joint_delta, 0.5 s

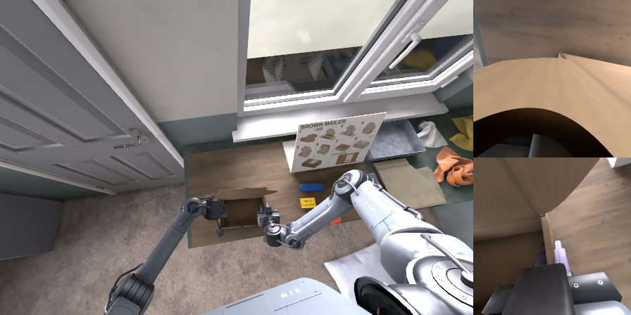R joints 37 28 -134 92 45 -71 98, 265 -179 33, 58 -14 -80, -22 -98 1, 13. L joints 10 15 -49 85 -61 -70 96, 299 50 63, 0 0 -100, -21 -98 0, 36. Torso joints 706. Base. Head -17 69. Camera 214 -17 964, 35 -10 -93, -29 -96 0

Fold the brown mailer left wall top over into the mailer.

R492455451445553483505495 L549595311569763559442499 T499
